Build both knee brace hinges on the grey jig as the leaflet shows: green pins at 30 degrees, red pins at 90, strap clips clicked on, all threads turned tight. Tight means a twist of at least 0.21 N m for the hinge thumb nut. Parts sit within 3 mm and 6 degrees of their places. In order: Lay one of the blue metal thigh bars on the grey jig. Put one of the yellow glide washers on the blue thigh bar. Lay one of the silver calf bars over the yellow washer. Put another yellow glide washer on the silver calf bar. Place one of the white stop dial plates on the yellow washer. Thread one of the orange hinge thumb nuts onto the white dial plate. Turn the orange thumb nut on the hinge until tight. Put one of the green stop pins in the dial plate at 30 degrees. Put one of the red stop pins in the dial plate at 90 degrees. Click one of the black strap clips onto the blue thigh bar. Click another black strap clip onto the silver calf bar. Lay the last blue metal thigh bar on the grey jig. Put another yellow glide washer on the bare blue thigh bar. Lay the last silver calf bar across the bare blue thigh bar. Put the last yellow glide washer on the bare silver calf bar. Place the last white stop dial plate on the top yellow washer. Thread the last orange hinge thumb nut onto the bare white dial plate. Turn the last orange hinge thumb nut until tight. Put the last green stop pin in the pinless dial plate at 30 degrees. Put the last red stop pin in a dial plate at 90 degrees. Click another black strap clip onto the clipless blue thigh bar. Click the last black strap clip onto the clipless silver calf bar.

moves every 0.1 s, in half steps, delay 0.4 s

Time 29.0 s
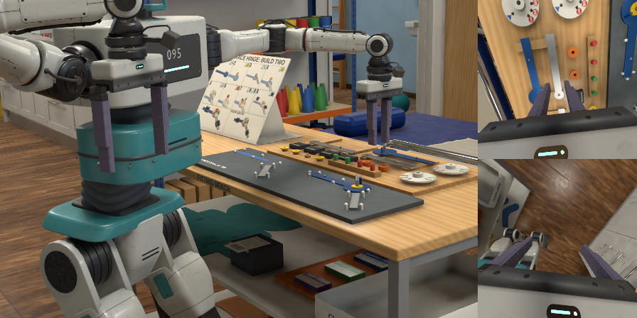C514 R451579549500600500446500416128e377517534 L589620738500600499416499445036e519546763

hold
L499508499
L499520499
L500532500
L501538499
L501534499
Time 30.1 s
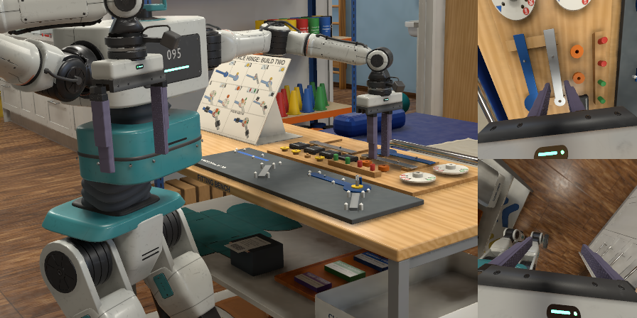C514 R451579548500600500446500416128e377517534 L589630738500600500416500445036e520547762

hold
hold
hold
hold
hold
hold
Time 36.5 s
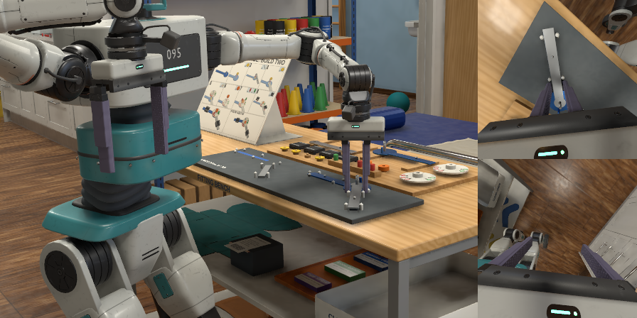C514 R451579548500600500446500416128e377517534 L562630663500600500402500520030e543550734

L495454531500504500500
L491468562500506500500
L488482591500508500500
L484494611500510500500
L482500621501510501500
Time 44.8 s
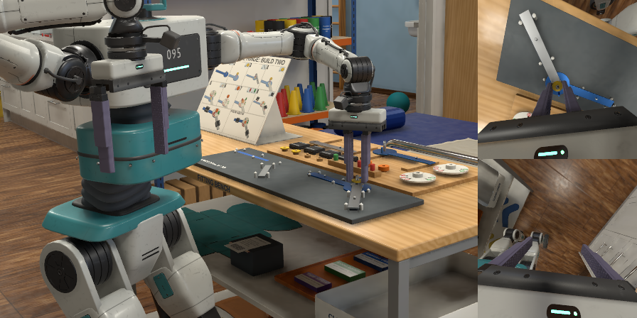C514 R451579548500600500446500416128e377517534 L564628674500600500411500545025e538548744

L500502500
hold
hold
hold
hold
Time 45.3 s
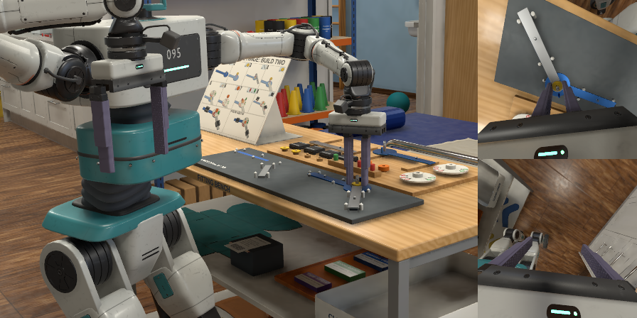C514 R451579548500600500446500416128e377517534 L564629674500600500411500545035e538549743

hold
L500488500
L500476500
L501460501
L508450503500500500504
L529456509
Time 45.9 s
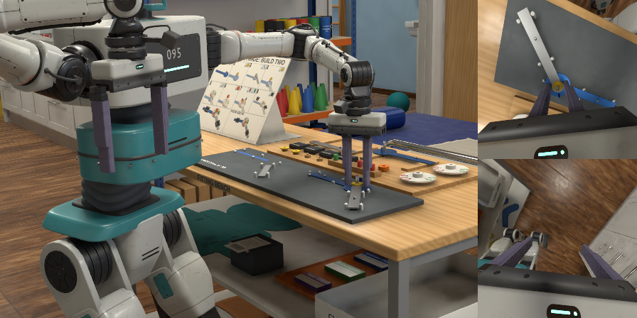C514 R451579548500600500446500416128e377517534 L564629674500600500411500545033e538548743

L556472517
L582484526
L602494532
Re500500500 L603500534e516494473
L596502532
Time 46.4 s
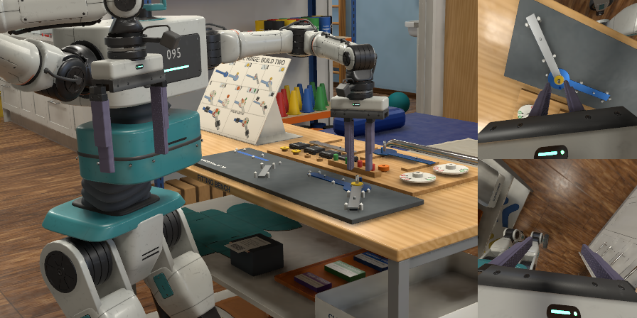C514 R451579548500600500446500416128e377517534 L569618676500600500411500545033e538546744

L581502527
L560504519
L542506514
L529510509
L518516505
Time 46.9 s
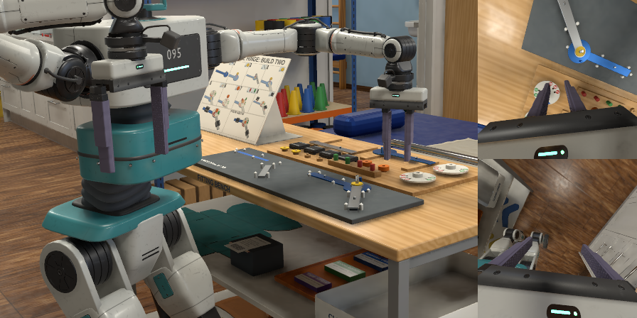C514 R451579548500600500446500416128e377517534 L595617684499600500411499545037e542546736

L510518502
hold
hold
hold
hold
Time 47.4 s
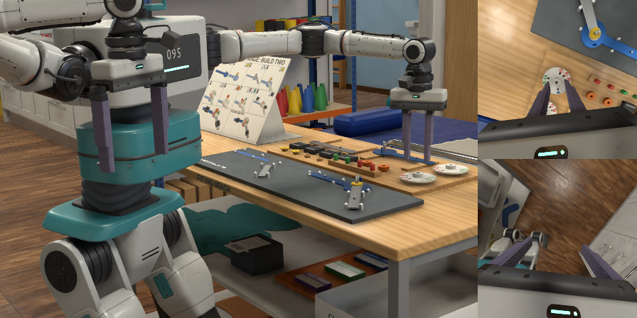C514 R451579548500600500446500416128e377517534 L604620687499600500411500545037e544547732

hold
L500508500
L500518500
L500528500
L500534500
L500530500
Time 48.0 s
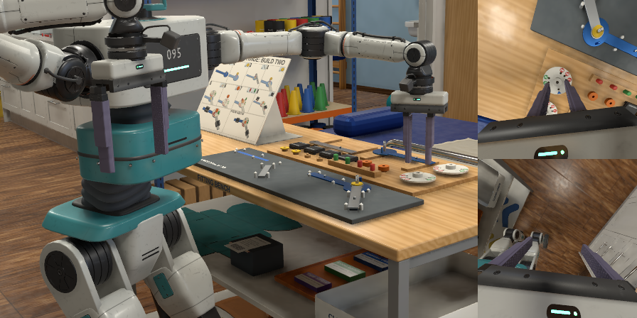C514 R451579548500600500446500416128e377517534 L604621687500600500411500545037e544547732

L500520500
L500510500
hold
hold
L500498500500500500462
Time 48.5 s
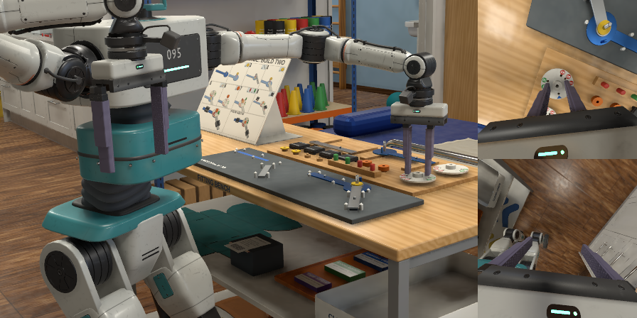C514 R451579548500600500446500416128e377517534 L604629687500600500411500545037e544550732

hold
L500500500
hold
hold
hold
hold
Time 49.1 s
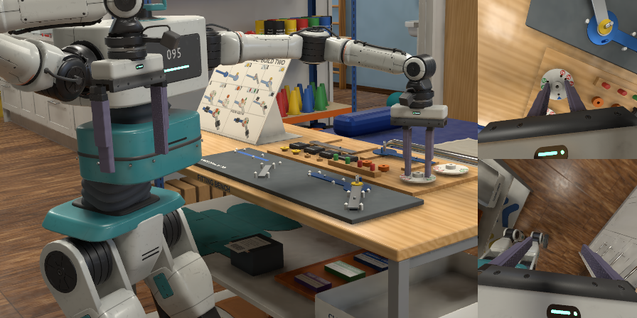C514 R451579548500600500446500416128e377517534 L604629687500600500411500545029e544550732

hold
L500488500
L500474500
L497458500
L490448498e498478510
L465456488e490480522
L437470478e483488532
L411484473e480492537
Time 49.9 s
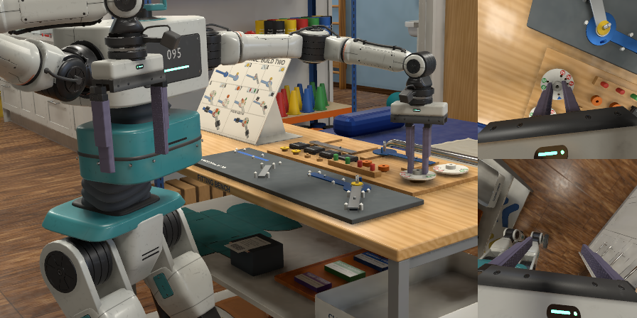C514 R451579548500600500446500416128e377517534 L604625687500600500411500545024e544548732

L396494467
L396500467
L405502469
L428504476
L451504485
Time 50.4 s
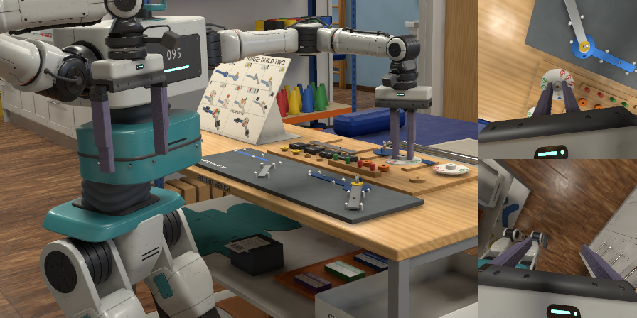C514 R451579549500600500446500416128e377517534 L588616682501600500411501545024e540545741

L468504491
L478506493
L483510493
L488514495
L492514497
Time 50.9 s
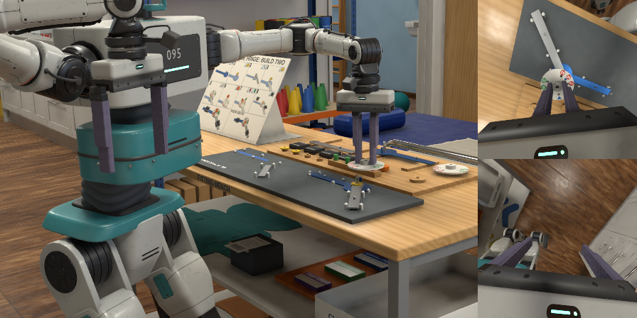C514 R451579548500600500446500416128e377517534 L568617676500600500411500545024e537546744

L496514498
hold
L500504500
hold
hold
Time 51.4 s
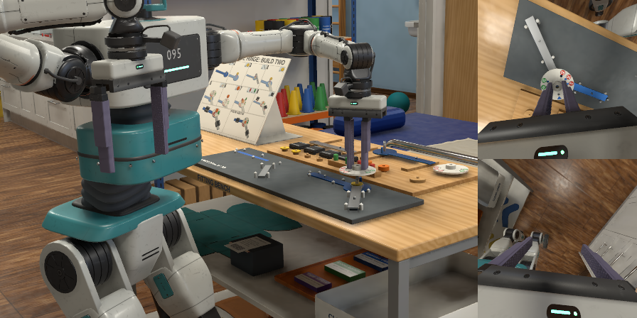C514 R451579548500600500446500416128e377517534 L564620674500600500411500545024e537547744

hold
L500500500
L500504500
L500508500
L501510499
L501510499
L500510500
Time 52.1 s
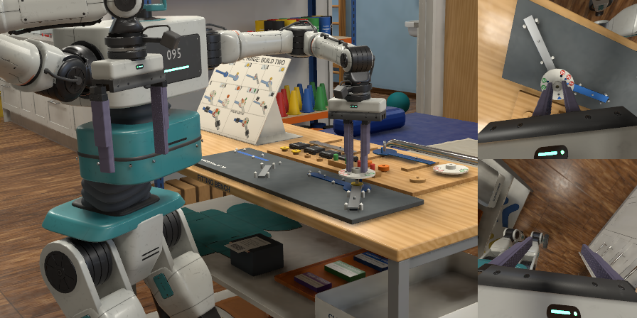C514 R451579548500600500446500416128e377517534 L564621674500600500411500545024e537547744

L499510501
L499510501
L500510500
L501510499
L500510500
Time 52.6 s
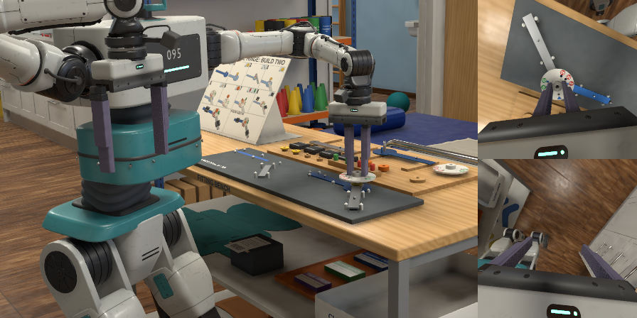C514 R451579548500600500446500416128e377517534 L564624674500600500411500545024e538548744

L500510500
L500506500501500499510
L500502500501500499508
hold
hold
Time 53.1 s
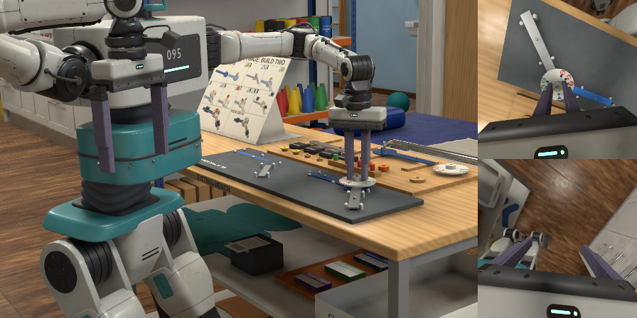C514 R451579548500600500446500416128e377517534 L564627674500600500411500545024e538548744

hold
L500502500
hold
hold
L500488500
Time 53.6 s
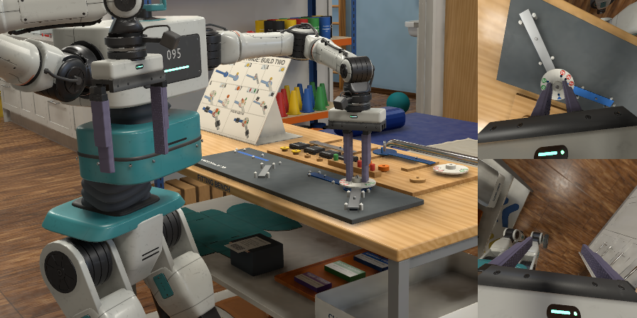C514 R451579548500600500446500416128e377517534 L564627674500600500411500545032e538548744

L501474501500500500510
L504462507500496500500
L509456516499488501500
L523466538499470501500
L538482563500452500500
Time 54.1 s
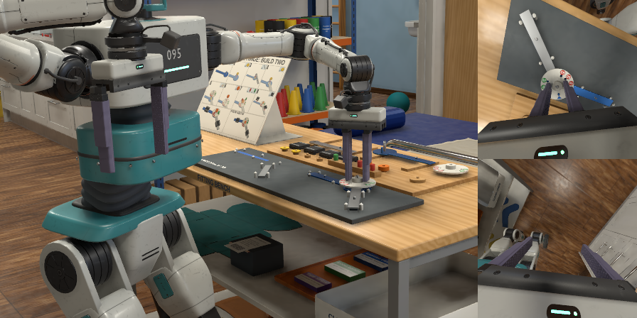C514 R451579548500600500446500416128e377517534 L564625674500600501411500545032e538548744

L549492582500438500500
L556498595500428500500
L557500597501426499500
L553500589501432499500
L544500573500446500500
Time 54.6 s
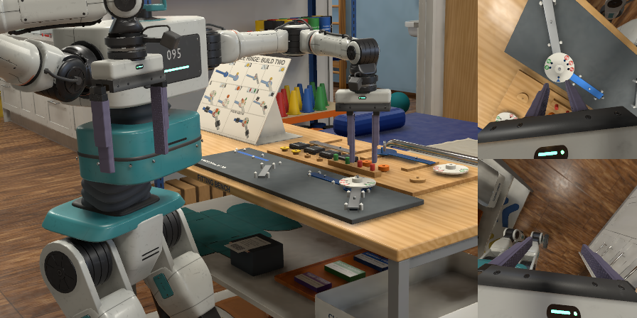C514 R451579548500600500446500416128e377517534 L572617688500600500401500511042e532546751

L534502556500458500500
L523506538501470499500
L516510526501480499500
L509514516501490499500
L505518506501496499500
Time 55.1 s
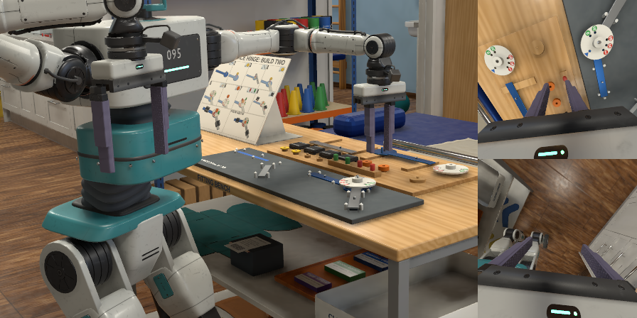C514 R451579549500600500446500416128e377517534 L585617710500600499411499454042e527547757

L503512503500498500500
hold
L500500500
hold
hold
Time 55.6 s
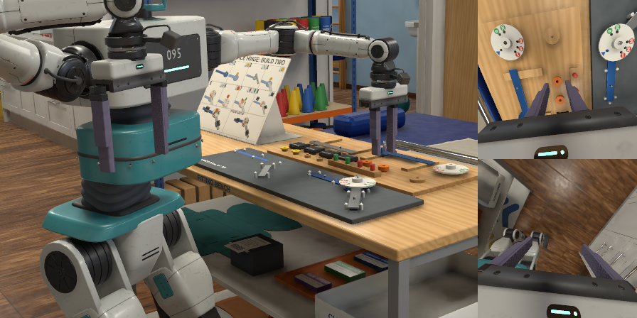C514 R451579548500600500446500416128e377517534 L588621714500600500416500445042e526547757

L500510500
L500522500
Re500500500 L500536500e504496496
L500542500
L501534499
L497528500
L500514500
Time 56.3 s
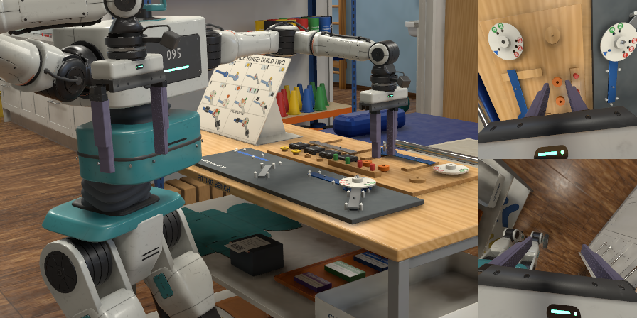C514 R451579548500600500446500416128e377517534 L588624714500600500416500445042e527547757

hold
hold
L500500500500500500460
L500500500500500500460
L500500500500500500460
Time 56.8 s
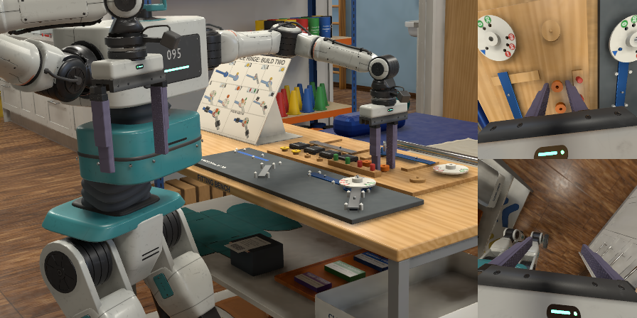C514 R451579548500600500446500416128e377517534 L588631714500600500416500445042e528548756

hold
L500500500500500500466
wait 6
L500486500
L500472500
L499452499500498500500
L496438496500492500500
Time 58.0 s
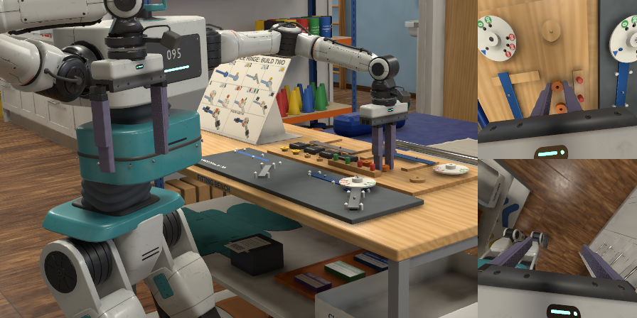C514 R451579548500600500446500416128e377517534 L588631714500600500416500445029e528548756

L491446484500474500500
L483466472501452501500
L477484459501432501500
L471496453500420500500
L470500452499416501500
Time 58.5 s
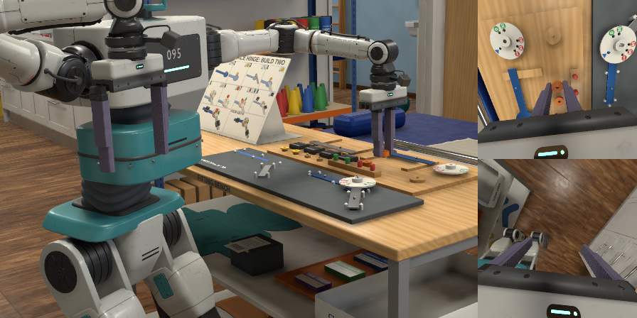C514 R451579549500600500446500416128e377517534 L587619712501600500422500438029e526546757

L470500452499416501500
L472502450500416500500
L472502450500416500500
L470500452497414500500e513496488
L470500452497414500500e515494487
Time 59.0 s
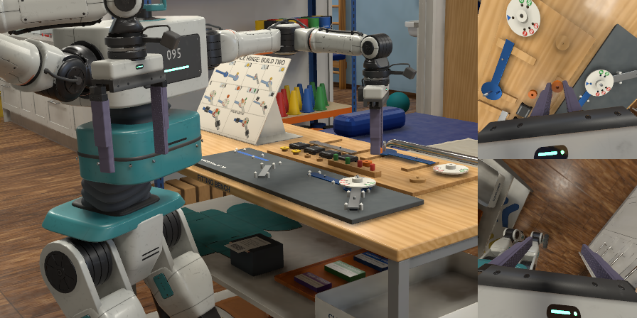C514 R451579549500600500446500416128e377517534 L579617700500600500484500401029e529546755

L471500453499416501500e517498482
L473500452500416500500e520500480
L471500453500418500500e518498478
L474500456499424501500e517498480
L481502466499440501500e514500485
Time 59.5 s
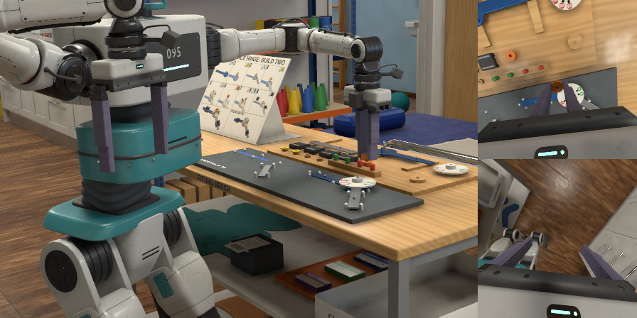C514 R451579548500600500446500416128e377517534 L571617686500600500561500420029e533546751

L484506476500456500500e511502488
L490510482499470499500e507502493
L492514488499480499500e505504493
L497516494499490501500e503504497
L499516499e503502497
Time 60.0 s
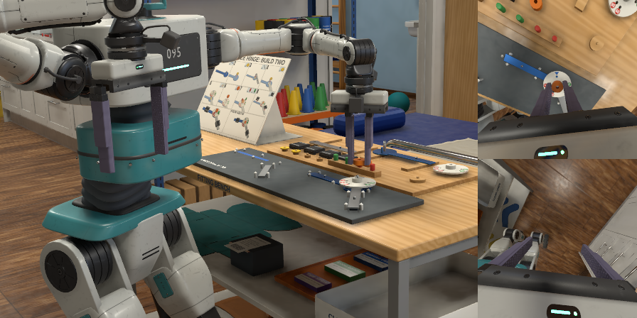C514 R451579548500600500446500416128e377517534 L565618676500600500596500472029e537546745

L500510500500498500500
hold
hold
hold
hold
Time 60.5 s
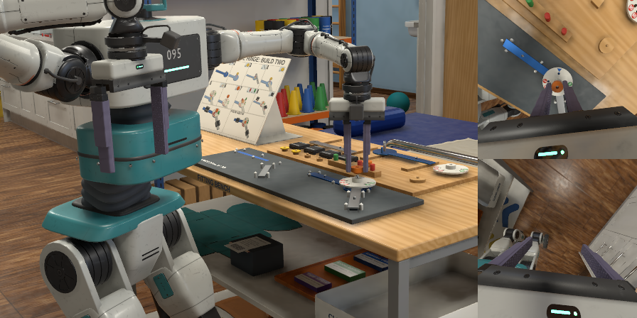C514 R451579549500600500446500416128e377517534 L564621674500600500598500481029e538546744

L500502500
L500504500500502500500
L500506500
L500508500
hold
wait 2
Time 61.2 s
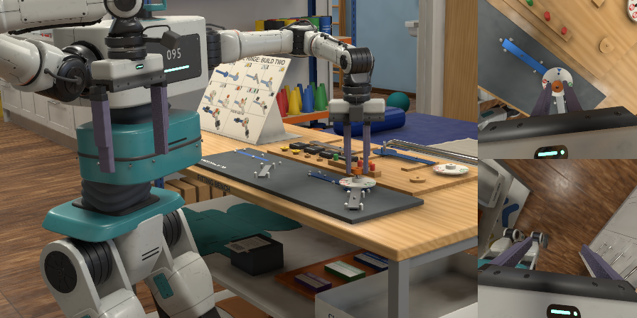C514 R451579548500600500446500416128e377517534 L564622674500600500598500481029e538546744

L501500499500538500500
L501500499500576500500
L500500500500598500500
L500500500500610500500
L500500500500616500500e503494500
L500500500500618500500
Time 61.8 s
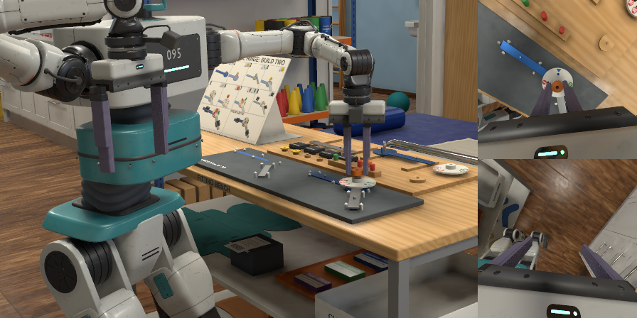C514 R451579549500600500446500416128e377517534 L564623674500600500592500461029e538547744

L501500499500616500500
L501500499500616500500
L501500499500618500500
L501500499500618500500e501496501
L501500499500616500500
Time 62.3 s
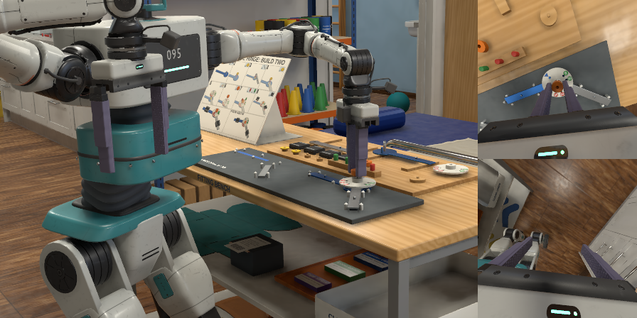C514 R451579549500600500446500416128e377517534 L564623674500600500511500401029e538547744

L501500499499616499500
L500500500499616499500
L501500499500616500500e503496500
L501500499500618500500
L501500499500618500500
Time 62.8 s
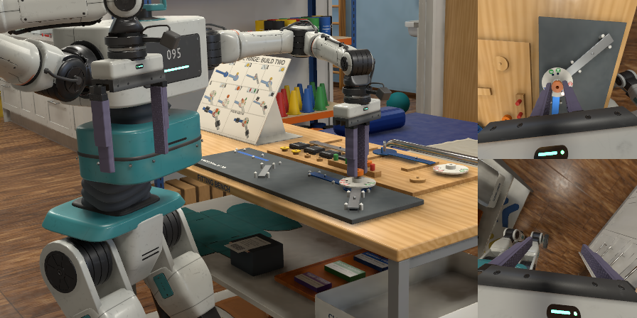C514 R451579549500600500446500416128e377517534 L564623674500600500415500447029e538547744

L500500500499616499500
L500500500499616499500e503496500
L500500500500618500500
L500500500500618500500
L500500500500616500500
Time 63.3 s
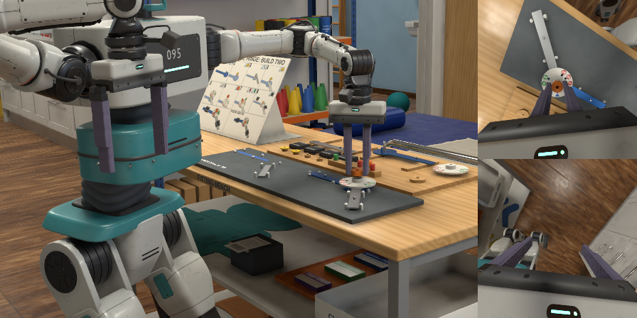C514 R451579549500600500446500416128e377517534 L564623674500600500415499553029e538547744

L500500500500614500500
L500500500500604500500e501496499
L500500500500588500500
L500500500500552500500
hold
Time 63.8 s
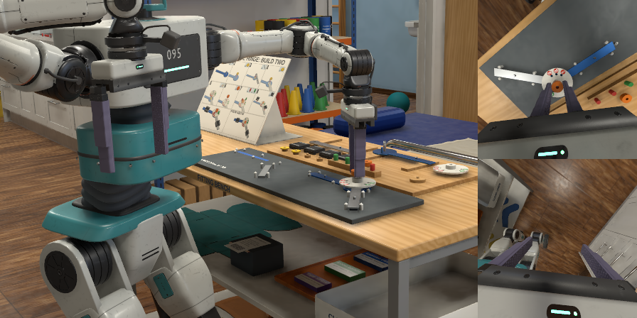C514 R451579549500600500446500416128e377517534 L564623674500600500510500599029e538547744

hold
hold
L500500500500500500510
L500500500500500500507
hold
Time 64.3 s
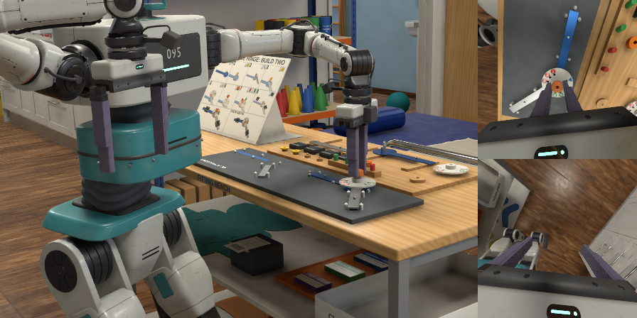C514 R451579548500600500446500416128e377517534 L564623674500600500559500581029e538546744

hold
L500500500500480500500
L500500500500444500500
L500500500500414500500
L500500500500396500500e501496499
L500500500500386500500
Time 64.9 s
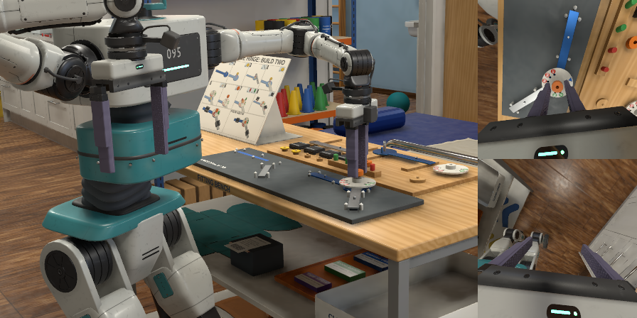C514 R451579548500600500446500416128e377517534 L564623674500600500557500582036e538546744

L500500500500384500500
L500500500500384500500
L500500500500384500500e501498499
L500500500500384500500
L499500499500382500500
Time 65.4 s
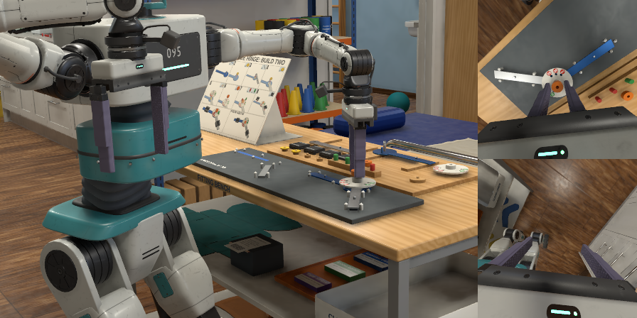C514 R451579548500600500446500416128e377517534 L564623674500600500470500596036e538546744

L500500500500382500500
L500500500500384500500e503498497
L500500500500384500500
L500500500500384500500
L500500500500384500500
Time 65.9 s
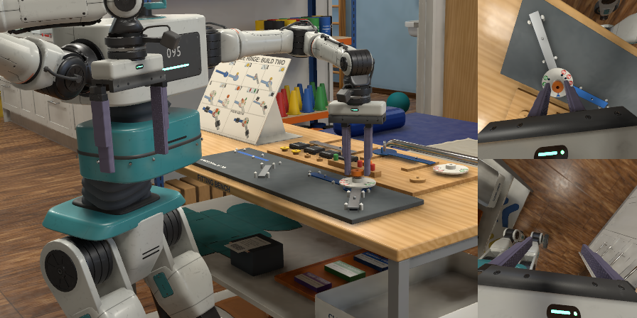C514 R451579548500600500446500416128e377517534 L564623674500600500403500526036e538547744

L500500500500382500500e501498499
L500500500500382500500
L500500500499384501500
L499500501499384501500e501498501
L500500500500384500500
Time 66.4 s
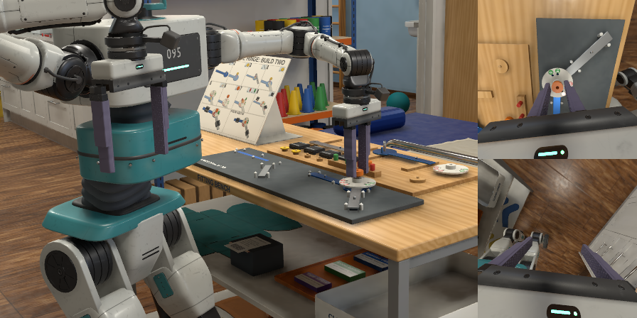C514 R451579549500600500446500416128e377517534 L564623674500600500443501418036e538547744

L500500500500384500500
L500500500500384500500
L500500500500390500500
L500500500500402500500e501494501
L500500500500430500464
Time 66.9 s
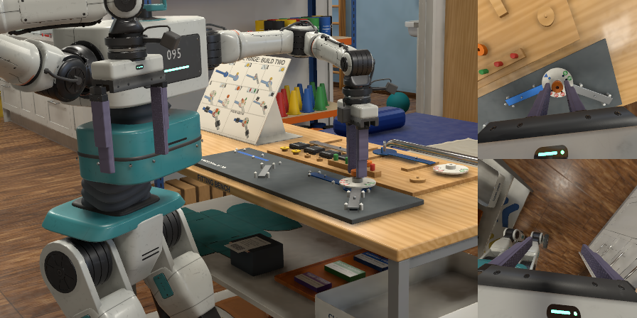C514 R451579549500600500446500416128e377517534 L564623674500600500549500413036e538547744

L500500500500468500500
hold
hold
hold
hold
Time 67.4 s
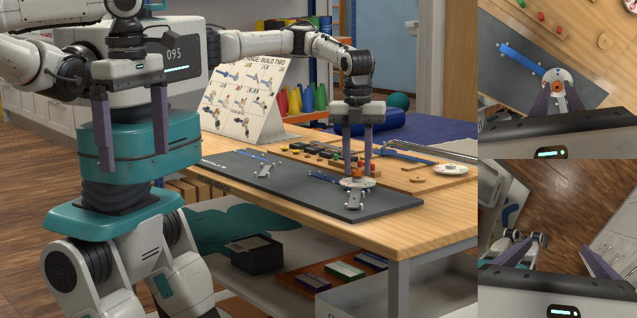C514 R451579548500600500446500416128e377517534 L564623674500600500598500480036e538547744

L500500500500520500500
L500500500500556500500
L500500500500586500500
L500500500500604500500
L500500500500614500500
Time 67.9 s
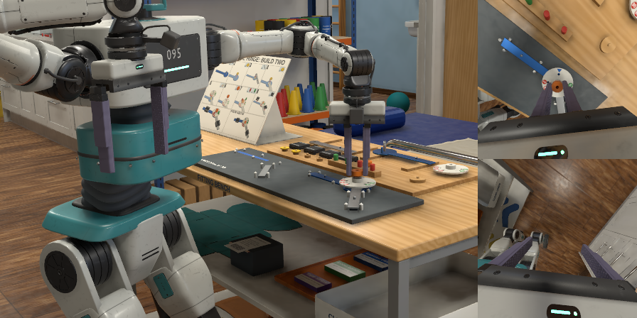C514 R451579548500600500446500416128e377517534 L564623674500600500597500475027e538547744

L500500500500616500500e501494501
L500500500500616500500
L501500501500618500500
L503500500500618500500
L501500499500616500500
